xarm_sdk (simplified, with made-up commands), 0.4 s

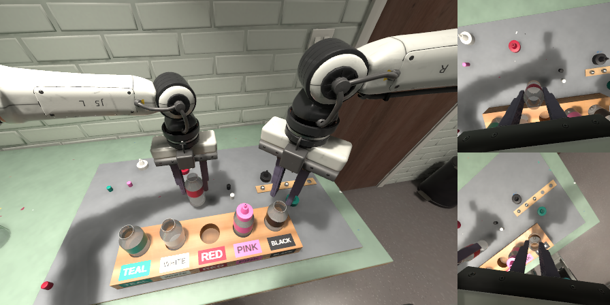R 344 -170 155, 0 0 -100, -72 -69 0, 25. L 441 27 96, 0 0 -100, 0 -100 0, 47. Base. Camera 151 -14 489, 71 -13 -69, -18 -98 0
right.set_servo_cartesian([344.0, -170.2, 155.0, 180.0, 0.0, -46.2])
right.set_gripper_position(169)
left.set_servo_cartesian([441.3, 26.5, 96.3, -179.9, -0.2, 0.0])
left.set_gripper_position(312)
base.move(0.0, 0.0, 0.0)

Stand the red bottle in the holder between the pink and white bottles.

right.set_servo_cartesian([390.6, -191.8, 141.7, 179.9, 0.2, -31.7])
left.set_servo_cartesian([398.0, 15.8, 129.7, -179.8, 0.0, 0.0])
left.set_gripper_position(287)
